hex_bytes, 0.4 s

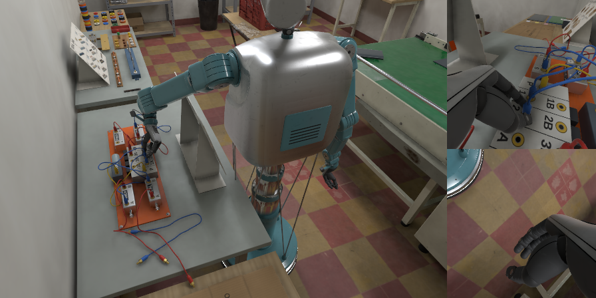R 620 1225 1075, 45 70 -55, -16 67 72, 25, tips 15 27 124, 21 67 125, 4 67 126. L -339 929 996, -43 72 -55, -83 -7 55, 2, tips 11 -35 124, 17 -60 125, 7 -45 63. Base. Camera 1795, 1 67 75, 100 -2 0

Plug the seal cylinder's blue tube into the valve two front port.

800800800800800800BC780080080080080080080080080081080A77D800800800D4582388C8067F277F8057FA806848800800800
